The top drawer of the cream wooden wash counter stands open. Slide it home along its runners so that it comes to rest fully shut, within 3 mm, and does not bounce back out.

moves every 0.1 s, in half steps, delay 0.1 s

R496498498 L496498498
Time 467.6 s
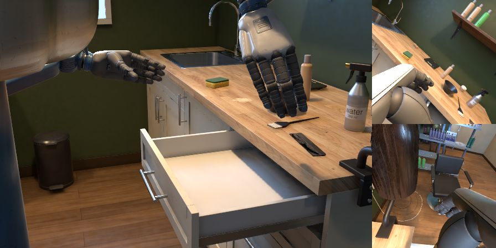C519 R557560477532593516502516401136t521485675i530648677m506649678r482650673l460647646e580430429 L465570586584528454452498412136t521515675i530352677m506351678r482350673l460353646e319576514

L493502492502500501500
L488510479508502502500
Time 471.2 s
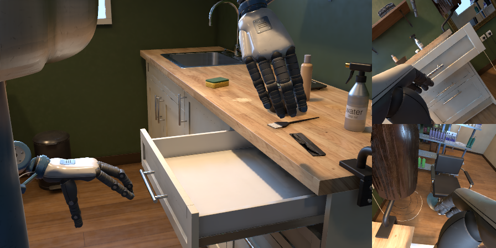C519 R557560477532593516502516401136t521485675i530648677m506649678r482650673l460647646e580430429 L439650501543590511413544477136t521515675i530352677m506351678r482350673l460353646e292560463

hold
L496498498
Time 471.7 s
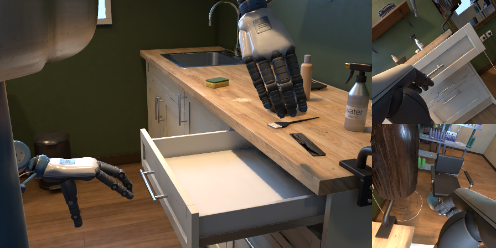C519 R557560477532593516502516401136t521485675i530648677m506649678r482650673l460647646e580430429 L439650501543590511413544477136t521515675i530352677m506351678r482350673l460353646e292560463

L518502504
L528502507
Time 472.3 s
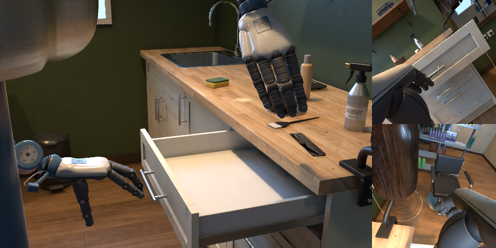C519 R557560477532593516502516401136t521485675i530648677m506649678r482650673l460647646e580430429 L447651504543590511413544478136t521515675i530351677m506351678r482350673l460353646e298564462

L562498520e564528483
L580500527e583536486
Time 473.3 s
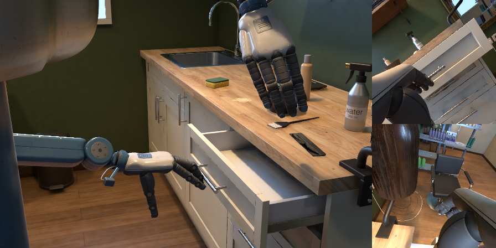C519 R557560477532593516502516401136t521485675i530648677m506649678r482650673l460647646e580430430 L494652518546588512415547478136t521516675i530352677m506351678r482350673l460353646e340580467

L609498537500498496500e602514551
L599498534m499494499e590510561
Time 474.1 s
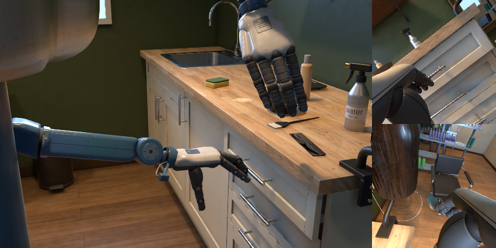C519 R557560477532593516502516401136t521485675i530648677m506649678r482650673l460647646e580430429 L527653529548587513416550478136t521516675i530352677m505350677r482350673l460353646e370583487

L519498507501500498500
L512498504m500498500
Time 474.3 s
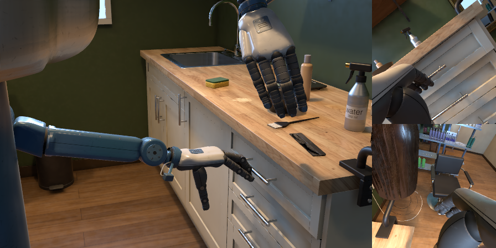C519 R557560477532593516502516401136t521485675i530648677m506649678r482650673l460647646e580430429 L530652530549586513417551478136t521516675i530351677m505347677r482350673l460353646e373582489

L505500503m501503501
Lm501504501
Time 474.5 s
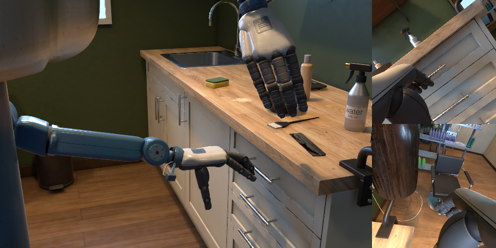C519 R557560477532593516502516401136t521485675i530648677m506649678r482650673l460647646e580430429 L532653531549586513417551478136t521516675i530352677m505346677r482350673l460353646e374582490

Lm501504501
hold
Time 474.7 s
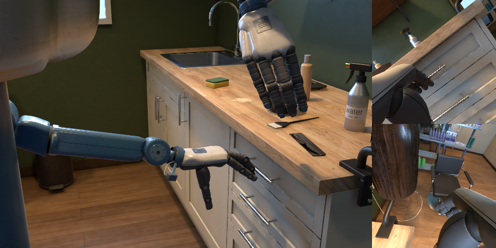C519 R557560477532593516502516401136t521485675i530648677m506649678r482650673l460647646e580430429 L532652531549586513417551478136t521515675i530351677m505349677r482350673l460353646e375582491

hold
L496498500
L485498495e487502509
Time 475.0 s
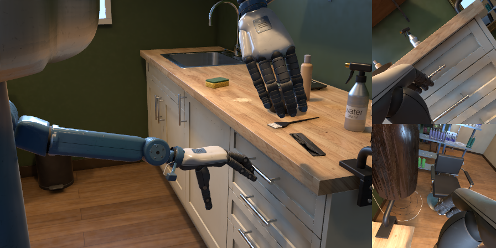C519 R557560477532593516502516401136t521485675i530648677m506649678r482650673l460647646e580430429 L532653531549586513417551478136t521516675i530351677m506351678r482350673l460353646e375582491

L470496489e471504508
L452494485e452506503
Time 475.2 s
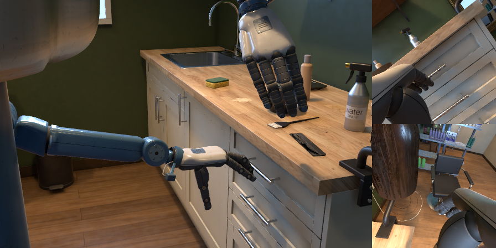C519 R557560477532593516502516401136t521485675i530648677m506649678r482650673l460647646e580430429 L530653530549586513417551478136t521516675i530352677m506351678r482350673l460353646e374582491

L438490480e440506495
L427488477
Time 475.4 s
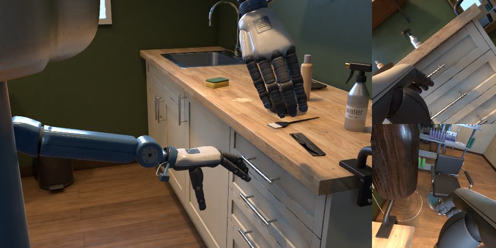C519 R557560477532593516502516401136t521485675i530648677m506649678r482650673l460647646e580430429 L525652529549586513417551478136t521516675i530352677m506351678r482350673l460353646e369583491

L420484473
L420476473
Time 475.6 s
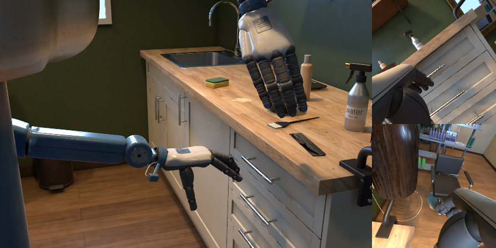C519 R557560477532593516502516401136t521485675i530648677m506649678r482650673l460647646e580430429 L518651526549586513417551478136t521516675i530351677m506351678r482350673l460353646e361583489

L422470477
L432470479
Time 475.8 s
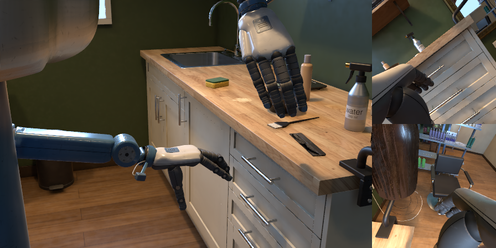C519 R557560477532593516502516401136t521485675i530648677m506649678r482650673l460647646e580430429 L510648524549586514417551478136t521516675i530351677m506351678r482350673l460353646e353583486

L442472482
L458478486
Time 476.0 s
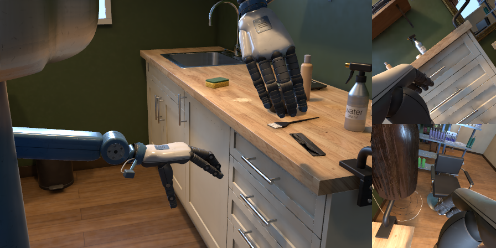C519 R557560477532593516502516401136t521485675i530648677m506649678r482650673l460647646e580430429 L503645522549586514417551478136t521516675i530352677m506351678r482350673l460353646e345583484

L470484492
L484492496
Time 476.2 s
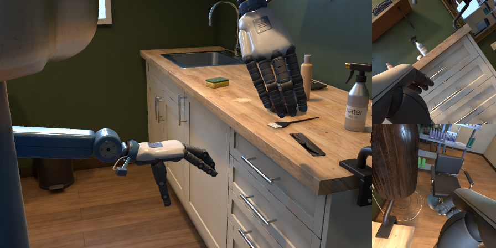C519 R557560477532593516502516401136t521485675i530648677m506649678r482650673l460647646e580430429 L499643520549586514417551478136t521516675i530352677m506351678r482350673l460353646e340582482

hold
hold
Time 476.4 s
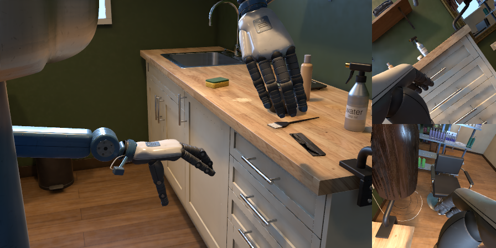C519 R557560477532593516502516401136t521485675i530648677m506649678r482650673l460647646e580430429 L498643520549586513417551478136t521516675i530352677m506351678r482350673l460353646e338582482

hold
hold
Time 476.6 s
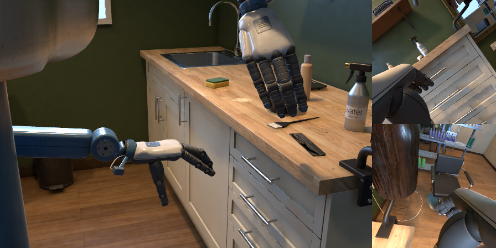C519 R557560477532593516502516401136t521485675i530648677m506649678r482650673l460647646e580430429 L498643520549586513417551478136t521516675i530351677m506351678r482350673l460353646e338582482

hold
hold
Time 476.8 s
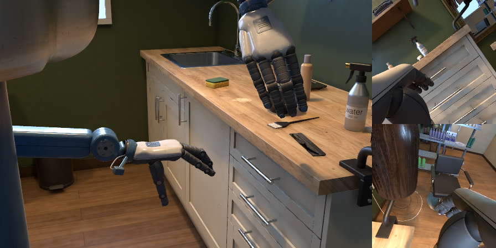C519 R557560477532593516502516401136t521485675i530648677m506649678r482650673l460647646e580430429 L498643520549586513417551478136t521516675i530352677m506351678r482350673l460353646e338582482

hold
hold
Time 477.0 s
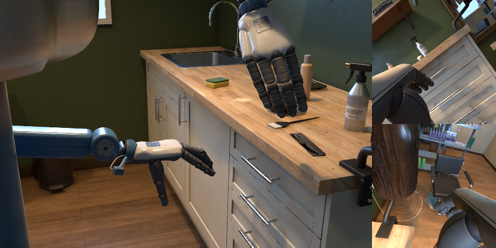C519 R557560477532593516502516401136t521485675i530648677m506649678r482650673l460647646e580430429 L498643520549586513417551478136t521516675i530351677m506351678r482350673l460353646e338582482

hold
hold
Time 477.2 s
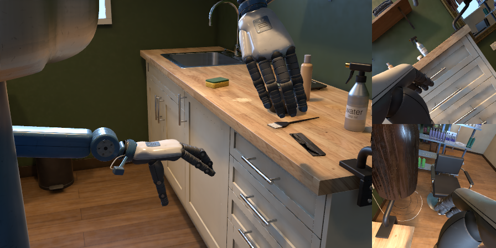C519 R557560477532593516502516401136t521485675i530648677m506649678r482650673l460647646e580430429 L498643520549586513417551478136t521516675i530352677m506351678r482350673l460353646e338582482

done
